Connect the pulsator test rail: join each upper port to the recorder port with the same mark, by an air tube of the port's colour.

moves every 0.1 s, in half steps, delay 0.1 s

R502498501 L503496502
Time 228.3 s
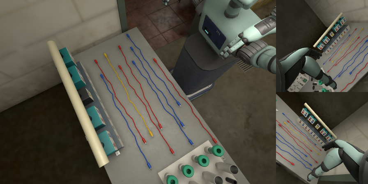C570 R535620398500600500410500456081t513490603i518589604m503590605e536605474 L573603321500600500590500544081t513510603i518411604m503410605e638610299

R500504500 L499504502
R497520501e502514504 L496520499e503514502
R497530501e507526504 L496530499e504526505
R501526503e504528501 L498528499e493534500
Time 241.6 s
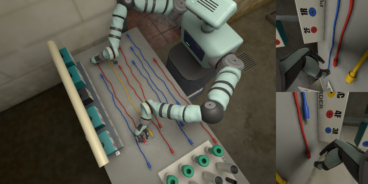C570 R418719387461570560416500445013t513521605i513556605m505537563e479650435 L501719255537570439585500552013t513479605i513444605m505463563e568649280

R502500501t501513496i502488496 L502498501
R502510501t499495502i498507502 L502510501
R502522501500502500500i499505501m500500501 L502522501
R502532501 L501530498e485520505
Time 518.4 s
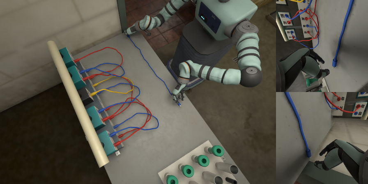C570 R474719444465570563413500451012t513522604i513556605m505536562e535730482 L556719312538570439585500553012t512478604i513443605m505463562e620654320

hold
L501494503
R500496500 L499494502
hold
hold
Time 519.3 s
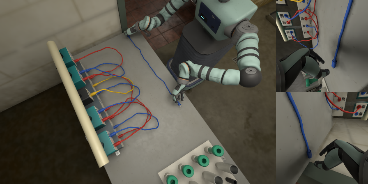C570 R474721444464570562413500450012t513522604i513556605m505536562e535730482 L556721311538570439585500553012t512478604i513443605m505463562e619654320

R499534497500496500500 L501532496499504502500
R501526498 L501524498
R502518501t500502500i500498500 L502516501t500499500i500503500
R503510502t500504500i500496500 L502508501t500496500i500505500
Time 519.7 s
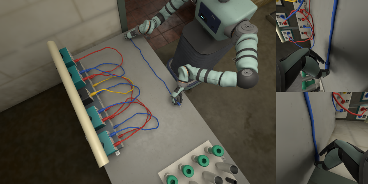C570 R473728443463569561415500448011t513523604i513556605m505536562e536732487 L556728310536570438586500551012t512478604i513444605m505463562e618658320

R502502501i500496500 L502502501
Rt500504500i500496500 Li500505500
Rt500504500i500495500 Lt501497500i501505500
Rt500504500i500495500 Li501505500
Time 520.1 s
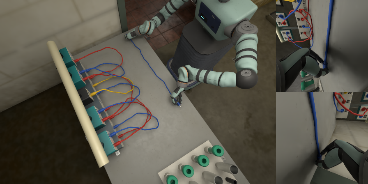C570 R473729443463570561415500448005t512526604i513552606m505536562e536732487 L556729310536570438586501551006t512475604i513449606m505463562e618658320

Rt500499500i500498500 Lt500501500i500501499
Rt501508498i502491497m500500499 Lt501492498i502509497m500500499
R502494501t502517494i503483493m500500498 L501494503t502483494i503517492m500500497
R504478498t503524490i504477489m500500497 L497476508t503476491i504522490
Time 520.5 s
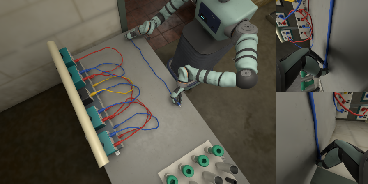C570 R473729443463570561415500448003t512527604i513550605m505536561e536732487 L556729310536570438586500551004t513474604i514451605m505463561e618658320

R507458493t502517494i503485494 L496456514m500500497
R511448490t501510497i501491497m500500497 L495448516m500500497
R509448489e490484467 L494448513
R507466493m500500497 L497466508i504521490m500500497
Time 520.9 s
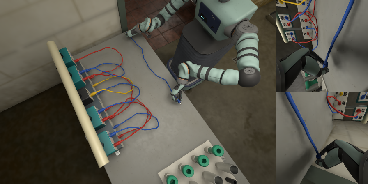C570 R475720441463570561415500448003t512528604i514550605m505536558e536731482 L555720312536570438586501551003t512473604i513452605m505463558e618655320

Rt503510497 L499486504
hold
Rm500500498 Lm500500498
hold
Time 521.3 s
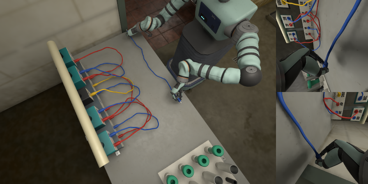C570 R475718440463570561415500448003t513528604i513550605m506536556e535729479 L554717313536570438586500551003t512473604i513452605m505463555e619653321

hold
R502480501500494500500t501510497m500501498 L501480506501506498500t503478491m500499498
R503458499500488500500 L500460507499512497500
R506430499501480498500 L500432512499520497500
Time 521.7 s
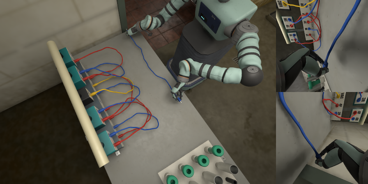C570 R475715440461570560417500445003t513528604i513550605m506537554e535729479 L554715313535570437588500548003t512473604i513452605m505462554e619652321

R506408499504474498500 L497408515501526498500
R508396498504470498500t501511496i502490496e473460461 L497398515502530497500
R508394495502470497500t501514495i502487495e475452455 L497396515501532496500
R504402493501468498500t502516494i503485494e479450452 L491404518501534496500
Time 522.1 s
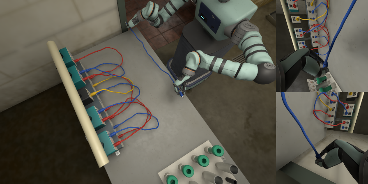C570 R476695439450569552430503429004t513528604i513550605m506537553e531723472 L553695316523569432596497529004t512473604i513452605m505462553e629645320

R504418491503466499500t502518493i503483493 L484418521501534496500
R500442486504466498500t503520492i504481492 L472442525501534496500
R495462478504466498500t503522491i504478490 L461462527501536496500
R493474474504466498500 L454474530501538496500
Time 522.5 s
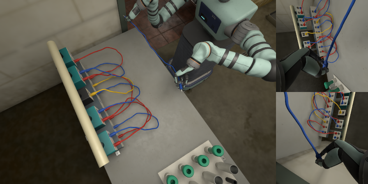C570 R475679434438569538454507412003t513529604i513550605m506537553e527712461 L546679321504569428600493499004t512473604i513452605m505462553e634640321

R493480474502466497500t502519493i504481492 L453480531499536497500e481494504
R495482475502464497500t501512496i502488496m500501499 L455480533499536497500
R495480475501464498500t501509497i502491497 L455478533501538496500
R495480475502464497500 L454480530502538497500
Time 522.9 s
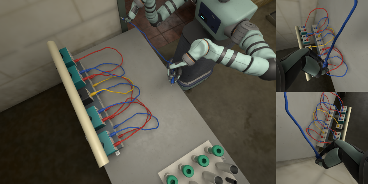C570 R473676428433570524476509403003t513528604i513550605m506538553e525708460 L536676327488569429596490475004t512473604i513452605m505462553e631639322

R493480474504464498500 L454482530502538497500
R493480474504464498500t501510497i501489496 L454482530501538496500
R493480474502464497500t501513496i501487495 L453480531501536496500
R493480474502464497500t501511497i501489496 L453480531501538498500
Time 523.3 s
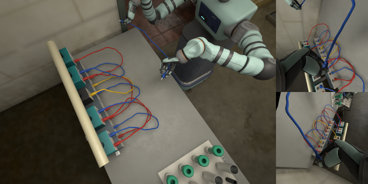C570 R471672420430571504507513401004t513528604i513550605m506538552e521700460 L523672334469571437583487445004t512473604i513452605m505462553e624640323

R495480475501464498500t501513495i502487495 L454480530501538498500
R496478473501462498500t502516494i503485494 L454480530501538496500
R493478474502464497500t502518493i503483493e480462513 L454480530501536496500
R493482478502468497500t502520492i504481491 L456482526499534497500
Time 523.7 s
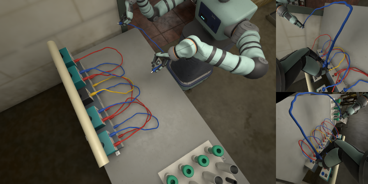C570 R469669413433573488532514406003t513528604i513550605m506538552e519695460 L513669340457573447566486426004t512473604i513452605m505462553e617641325

R493484481501470498500t502522491i504478490 L462484525499530497500
R497486486501480498500i504479490 L476488518501522498500
R502490494500490500500 L489492510500512500500
Rt502519492i503482492 L498494503
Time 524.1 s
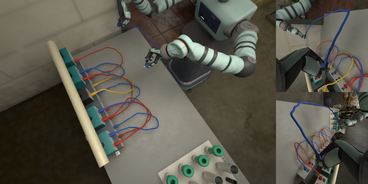C570 R468666409437574477549515414003t513528604i513550605m506538552e516687461 L505666344449574457550485415004t513473604i513452605m505462553e608643328

Rt501512496i501489496
R502498504500500500500t501509497i500491497
hold
hold
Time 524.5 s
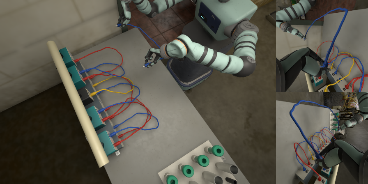C570 R468666409437574476550514414004t513528604i513551605m506538552e516687460 L505666344448574457549485414004t513473604i513452605m505462553e607644328

R503496502
hold
R505496503
hold
